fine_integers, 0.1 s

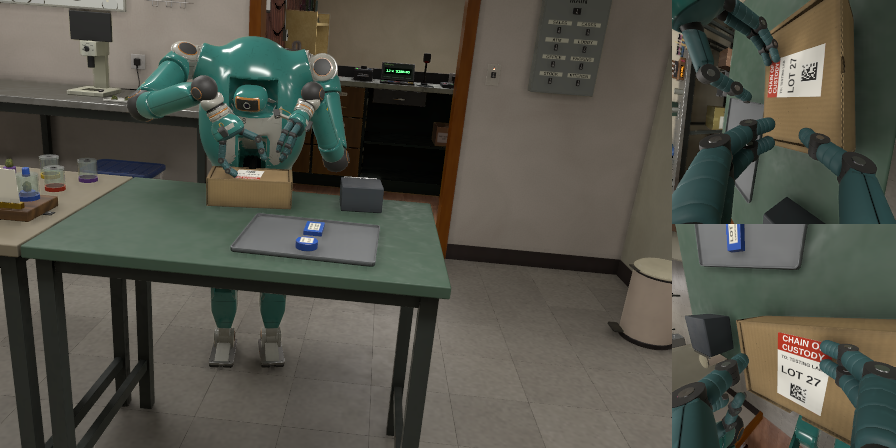R 544 -10 940, 5 52 -85, -2 -85 -53, 78, tips 0 -48 145, 12 47 146, -12 48 146. L 467 90 960, 61 -39 -69, -73 5 -68, 26, tips 0 25 147, 12 -18 147, -12 -17 147. Base. Camera 2216 6 1334, -94 14 -32, 12 99 7
54415,-1043,94035,-25882,427,-620,7816,0,-4792,14533,1152,4715,14647,-1151,4752,14628,46656,9034,96020,-16810,20802,-10947,2566,0,2516,14691,1151,-1770,14673,-1152,-1749,14661,0,0,0

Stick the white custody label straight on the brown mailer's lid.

54386,-317,94634,-25903,426,-567,7842,0,-4811,14456,1151,4701,14663,-1152,4652,14628,46858,14551,97620,-15554,22261,-11348,5606,0,4016,14591,1151,-3870,14673,-1151,-3849,14661,8,14,0
